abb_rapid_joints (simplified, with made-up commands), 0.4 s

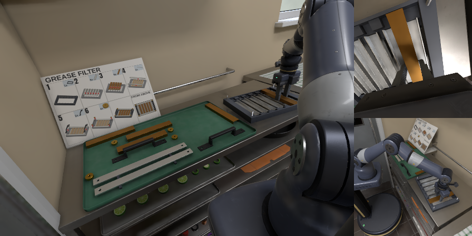R joints 34 67 41 0 72 -43, 589 -350 30, 0 0 -100, 16 -99 0, 35. Torso joints 532. Base. Camera -65 244 417, 85 -9 -52, -17 -98 -10
MoveAbsJ [33.5,67.0,41.1,0.1,71.8,-42.7], v10, fine, tool0;
g_MoveTo 35.4;
Set_torso [532.2];
Set_base [0.0,0.0,0.0];

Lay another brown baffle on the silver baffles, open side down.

MoveAbsJ [33.3,65.6,41.0,0.1,73.4,-42.2], v20, fine, tool0;
g_MoveTo 33.4;
Set_base [0.0,0.3,0.0];
